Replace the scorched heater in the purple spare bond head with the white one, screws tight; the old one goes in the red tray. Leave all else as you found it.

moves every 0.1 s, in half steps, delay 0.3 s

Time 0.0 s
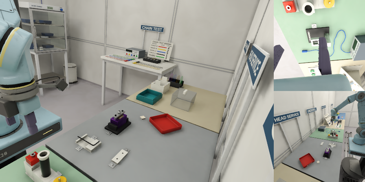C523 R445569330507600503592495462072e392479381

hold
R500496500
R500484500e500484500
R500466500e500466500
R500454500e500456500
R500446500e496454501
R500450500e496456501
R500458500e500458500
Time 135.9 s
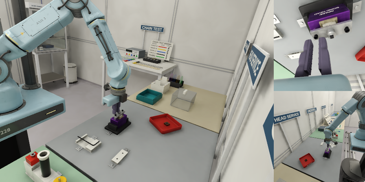C523 R486602417500600500547500588012e437489436

R493500498500390500500
R494500497500388500500e503490456
R496500496500388500500
R497500497500386500500
R497504494500390500500
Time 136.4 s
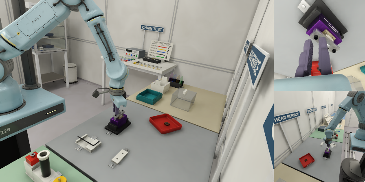C523 R485602417500600500447500585012e439484422

R497508494500392500500
R499512496500406500500
R502510496500426500500
R501508499500450500500
R503504500500468500488
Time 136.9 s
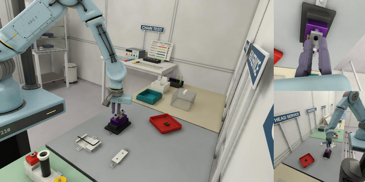C523 R484603416500600500400500497012e441483410

R503502500500486500500
hold
hold
hold
hold
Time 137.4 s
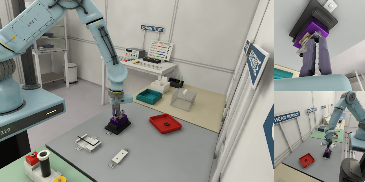C523 R485605415500600500407500463007e443484405

R499500499500508500500
R497502500500546500500
R499502501500588500500e494500541
R499502501500608500500
R499502501500612500500
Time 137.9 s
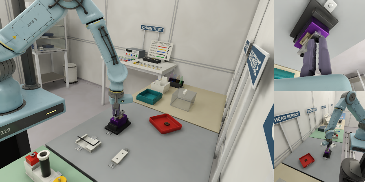C523 R485605415500600500406500465006e443484405

R500502503499612501500
R500502503500616503500
R500502503501612501500e495508554
R500502503500614500500
R500502503499612501500
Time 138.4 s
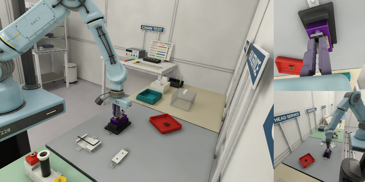C523 R485605416500600500416500554006e441484415

R501502501501612501500
R501502501501614501500
R501502501501614501500
R501502501500614500500
R501502501500612500500e493530558
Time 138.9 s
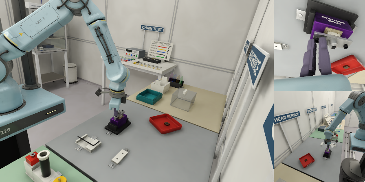C523 R486605416500600500513500599006e440487428

R501502499501612501500
R501502499503612500500
R501502499501612499500
R501502499500612500500e493542555
R501502499500612500500
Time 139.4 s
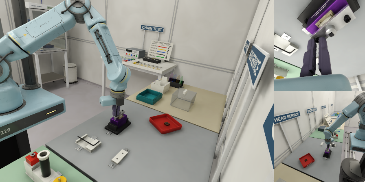C523 R486605415500600500588500548006e438494442

R500502500500612500500
R499502499500612497500
R499502499500612497500
R499502499500612500500e494550544
R499502499500610500500
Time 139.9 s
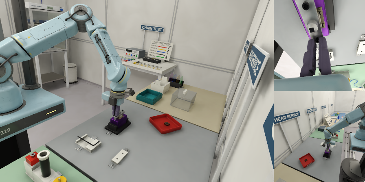C523 R486605415499600500580501440006e436504455

R499502499499612499500
R499502499499608499500
R499502499499594499500
R499502499499574499500
R500502500499542499500e497526514
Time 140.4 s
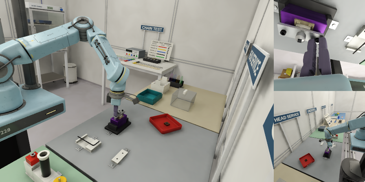C523 R485605414499600500500500400006e435516465

hold
hold
hold
R500502497500500500510
R500502497500500500506
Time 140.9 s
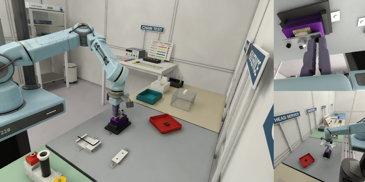C523 R485605415500600500448500414006e434523470

hold
hold
R500496500500486500500
R500492497500460500500
R502488496500428500500
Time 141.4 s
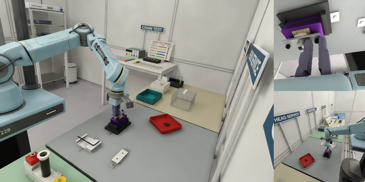C523 R485605414500600500448500414012e434523469

R506486497500404500500e503452473
R506488500500388500500
R507496502500384500500
R506498503500382500500
R506500503500382500500
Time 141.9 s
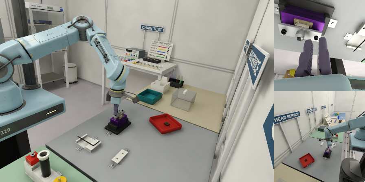C523 R486603414500600500505500400012e434515465

R504500504500384500500e505458458
R503500506500384500500
R501500507500384500500
R500498506500382500500
R500498506499382501500
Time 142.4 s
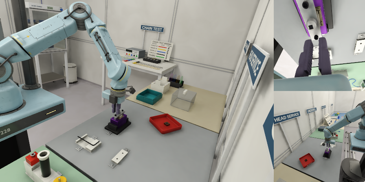C523 R487603415500600500586500450012e436501454

R497500506499384501500e503470456
R497500506500384500500
R496500504500384500500
R496500501500382500500
R494500503500382500500e505480452
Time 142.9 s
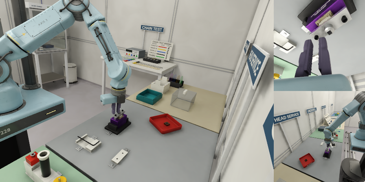C523 R487603416500600500578500562012e437491441

R494500500500384500500
R492500500500384500500
R494500497500386500500
R494500497500386500500
R496500496500384500500
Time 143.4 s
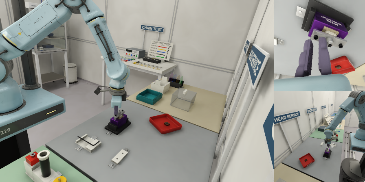C523 R485602417500600500490500600012e439485427

R497498494500384500500e505494458
R497498494499382499500
R497500494500382500500
R499504493500384500500
R502508493500384500500
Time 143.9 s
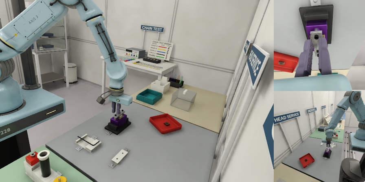C523 R484602416500600500404500527012e440482413

R502510496500396500500
R504512496500412500500
R504510499500438500500
R503506500500460500500
R503502500500478500488
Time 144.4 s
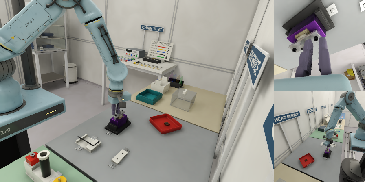C523 R484604414500600500428500431012e443483401

hold
hold
hold
hold
R499500499
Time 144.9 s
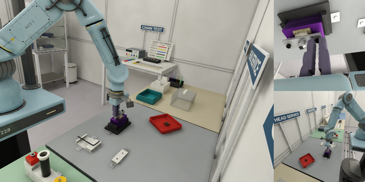C523 R485605415500600500449500414007e444485397

R497500500500526500500e498498518
R497500500500568500500
R496500501500600500500
R497500503500612500500
R497500503500612500500
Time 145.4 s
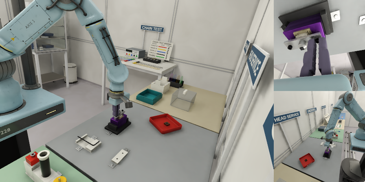C523 R485605415501600500443501418006e444485398

R498500504501612501500
R498500504501612501500e493502552
R498500504500612500500
R500502506499612501500
R501502504499612501500
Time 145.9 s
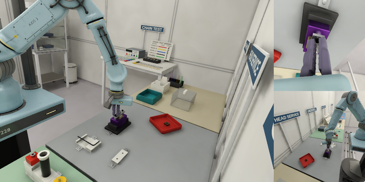C523 R485605415500600501401500512006e443484408

R501502504500610500500
R503502503500612500500
R503500503501612501500
R503502503501608501500
R504502502500608500500e493520555
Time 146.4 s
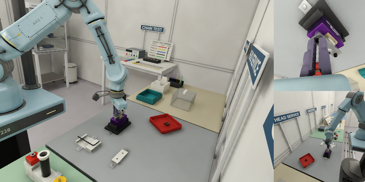C523 R485605416500600500461500592006e441485421

R504502502500610500500
R503502500500610500500
R504502499501610499500
R503502497501610499500e495530554
R503502497500610500500
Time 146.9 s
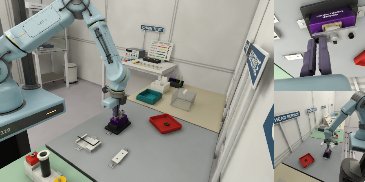C523 R486605416500600500559500581006e439490435

R503502497500610500500
R502502496500610500500
R500502497501612499500
R500502497501610499500e494544546
R499502496500610500500
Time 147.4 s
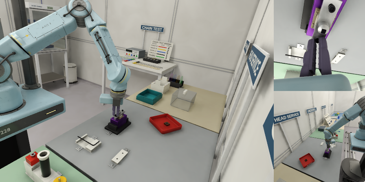C523 R486605415500600500600500491006e437498448

R497502497500610500500
R497502497500600500500
R499502499500582500500
R499500499499556499500
R499500499499526499500
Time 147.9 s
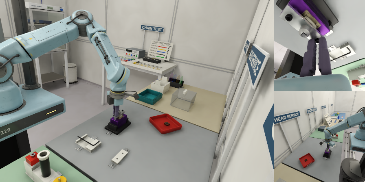C523 R486605415500600500544500410006e436509460

R499500499500506500500
hold
hold
R500500500500500500510
R500500500500500500506
hold
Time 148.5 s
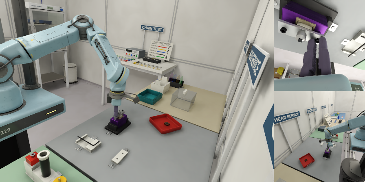C523 R486605414500600500511500401006e435514464

hold
R501496499500484500500
R503488497500458500500
R503480497500432500500
R504476499499410501500e496452469
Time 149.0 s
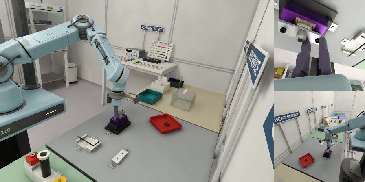C523 R486605414500600500511500401016e435514464

R506482503499396501500e497452464
R505492506500392500500e500456462
R505498509500390500500
R505500512500392500500
R506498516500392500500
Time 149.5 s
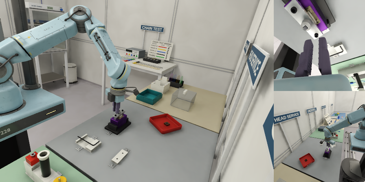C523 R487601414500600500570500429012e435503457

R506498516499394501500
R506500519499392501500
R506500519500392500500e504478466
R505500520500392500500
R503500521500392500500
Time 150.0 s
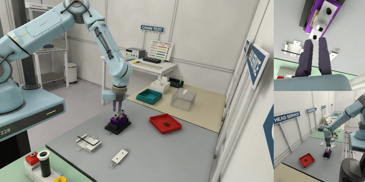C523 R488600418500600500597500522012e436493445

R503500519500394500500
R505498517500394500500
R505498517500392500500
R505500514500392500500
R502500511500392500500e507494469
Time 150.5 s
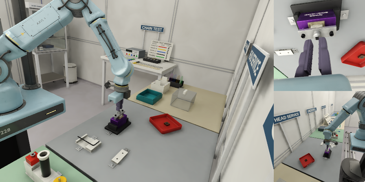C523 R490600423500600500532500595012e437488435

R502500511500394500500
R502500509499394499500
R503500503499392499500
R501498501500392500500
R501498501500392500500
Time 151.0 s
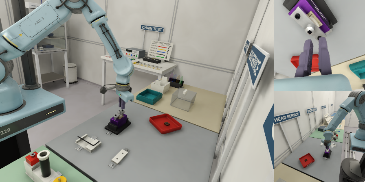C523 R490600427500600500437500578012e439486426

R501504499500394500500
R502512496500392500500e517508463
R502518493500402500500
R502520496500416500500
R503516497500438500500
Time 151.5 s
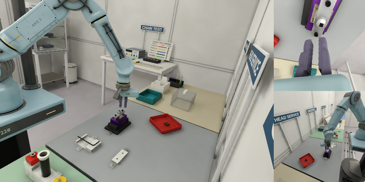C523 R491600428500600500401500487012e442485414

R503510500500460500500
R501504501500478500488
hold
hold
hold
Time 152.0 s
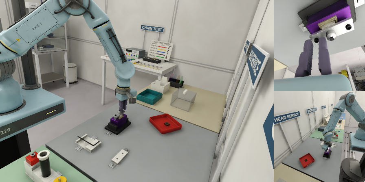C523 R492604427500600500430500429012e446488407

R499502499
hold
R499502499499526501500
R497502500500570500500
R497502503500600500500
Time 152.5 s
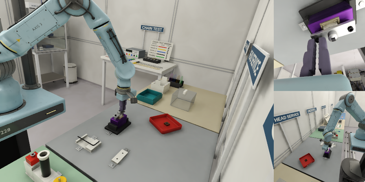C523 R492605427501600500435501424006e447488407

R497502503500610500500e489498548
R497502503501612501500
R497502503501614501500
R498502504499614501500
R500502503499614501500e489508556
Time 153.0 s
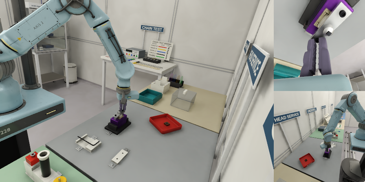C523 R492605427501600500403501477006e445488413

R500502503500612500500
R500502503501614501500
R500502503501614501500
R501502501500614500500e488516555
R501502501500612500500
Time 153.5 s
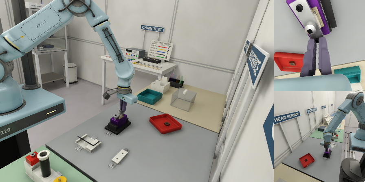C523 R492605428501600500431500572006e442489426

R501502501501612501500
R501502501501612501500
R503502500501610501500e490528555
R503502500501610501500
R501502499500612500500
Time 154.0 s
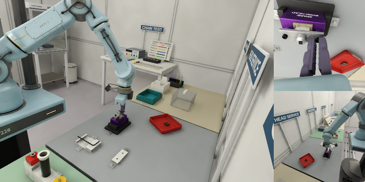C523 R493605428501600500518500598006e439493438

R501502499500612500500
R501502499500610500500
R501502499501612499500
R500502497501610499500e490542545
R500502497501612499500
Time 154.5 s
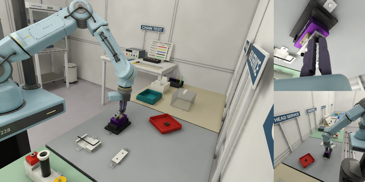C523 R493605427500600500597500525006e437500452

R499502499500612500500
R499502499500612500500
R499502499500610500500
R499502499499600499500e491548535
R499502499499584499500
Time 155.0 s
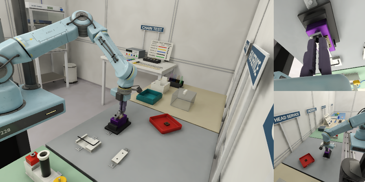C523 R493605427500600500577500437006e434511463

R499502499499556499500
R500502500501524499500
hold
R501502499500500500500
hold
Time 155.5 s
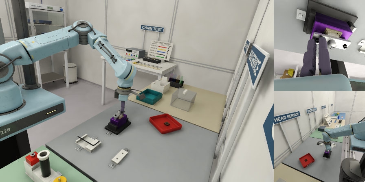C523 R493605426500600500500500400006e432521470

hold
R501502499499500499510
R501502499499500499506
hold
R500500500
R500496500500484500500
R500492497500458500500
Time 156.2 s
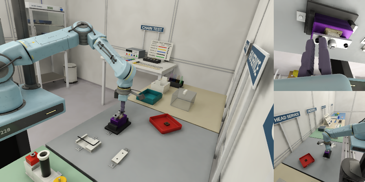C523 R493605426500600500493500400012e432521471

R503488497500430500500
R504486499499408501500
R506490500499392501500e507454466
R506494503500386500500e507456464
R504498504500388500500
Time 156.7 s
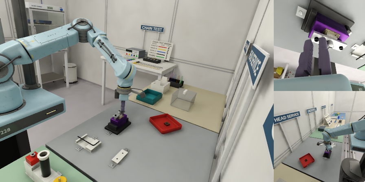C523 R493604426501600500522500403012e433516468

R503500506500386500500
R501500507499386501500
R501500507499386501500
R500500506500388500500e508468458
R498500504500390500500
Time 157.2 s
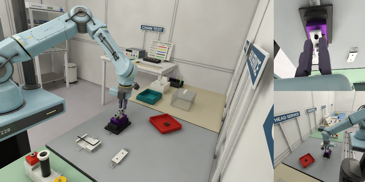C523 R494602427500600500595500469012e435504457

R496500504499388501500
R496498504499388501500
R496500504500388500500
R494500503500386500500
R494500500500388500500e508480458
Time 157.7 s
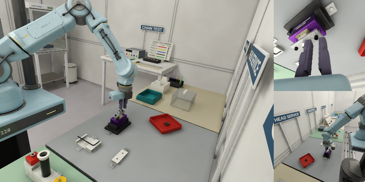C523 R494602428500600500573500568012e437495445

R494500500500388500500
R494500500500390500500
R494500497500388500500
R493500495500386500500
R496498496499388499500
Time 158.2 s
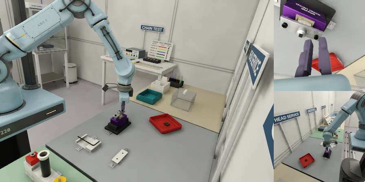C523 R492602429500600500477500597012e439489432

R497502494499388499500
R499508493499388501500e513502458
R500510494499398501500e514506465
R500510497500414500500e513506469
R500510497500438500500
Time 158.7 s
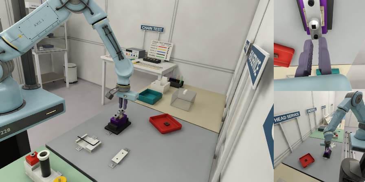C523 R491602428500600500404500527012e442486419

R503508497500460500500
R503504500500478500488
R503500500
hold
hold
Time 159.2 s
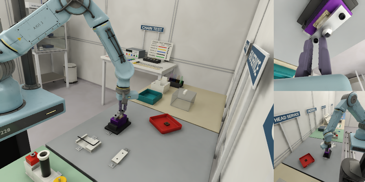C523 R491605427500600499409500459012e445488412

hold
hold
R497500500501524501500
R499500501501568501500
R497500503500602500500
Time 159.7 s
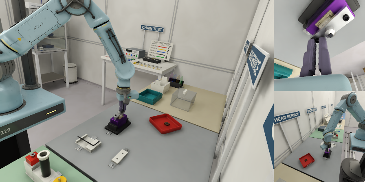C523 R492605427500600500411500455006e446488411

R497500503500612500500
R498500504500612500500e488502552
R500500503500612500500
R500500503499612501500
R500500503500612500500
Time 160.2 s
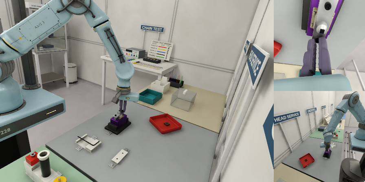C523 R492605428500600500400500507006e444488417

R500500503500612500500
R501500501501612501500e488516555
R501500501501612501500
R501500501501612501500
R501500501501610501500
